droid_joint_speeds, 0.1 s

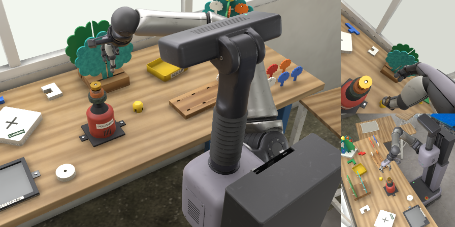R joints 141 19 70 83 -78 -80 76, 521 17 245, 5 10 -99, 97 -25 2, 47, tips 13 8 104, 20 68 105, 5 68 105, -9 34 55. Torso joints 604. Base. Camera -339 426 853, 61 -45 -65, -59 -81 0

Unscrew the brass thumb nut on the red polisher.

[-0.12, -0.57, 0.00, -0.62, 0.12, -0.11, -0.44, 0.45, 0.000, 0.066, -0.001, 0.000, -0.026, -0.001, 0.000, -0.024, -0.001, 0.000, 0.000, 0.000, 0.000, 0.000, 0.000, 0.00]
